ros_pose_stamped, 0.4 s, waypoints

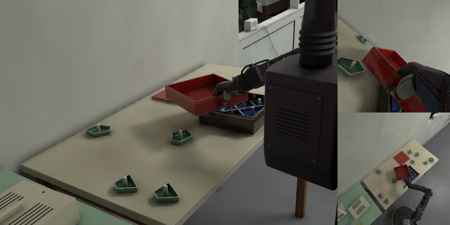R 555 -323 115, 34 -3 -94, 94 -7 34, 1, tips 13 31 104, 18 46 104, 1 43 104, -10 42 103, -23 42 91. Base. Camera -297 708 673, 68 -62 -40, -70 -71 -8
pose: {position: {x: 0.5545, y: -0.3227, z: 0.1148}, orientation: {x: 0.721, y: 0.671, z: 0.119, w: 0.129}}
gripper: {position: 0.0010}
thumb: {thumb_x: 0.0133, thumb_y: 0.0311, thumb_z: 0.1038}
index: {index_x: 0.0177, index_y: 0.0463, index_z: 0.1042}
middle: {middle_x: 0.0013, middle_y: 0.0430, middle_z: 0.1043}
ring: {ring_x: -0.0102, ring_y: 0.0416, ring_z: 0.1025}
little: {little_x: -0.0232, little_y: 0.0425, little_z: 0.0910}
base: {forward: 0.0000, left: 0.0000, turn_left: 0.000}

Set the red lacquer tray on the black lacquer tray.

pose: {position: {x: 0.5808, y: -0.3864, z: 0.1200}, orientation: {x: 0.662, y: 0.727, z: 0.129, w: 0.128}}
gripper: {position: 0.0000}
thumb: {thumb_x: 0.0113, thumb_y: 0.0661, thumb_z: 0.0828}
index: {index_x: 0.0167, index_y: 0.0253, index_z: 0.0932}
middle: {middle_x: 0.0038, middle_y: 0.0338, middle_z: 0.0988}
ring: {ring_x: -0.0102, ring_y: 0.0396, ring_z: 0.1005}
little: {little_x: -0.0220, little_y: 0.0407, little_z: 0.0903}
base: {forward: -0.0001, left: 0.0001, turn_left: 0.000}
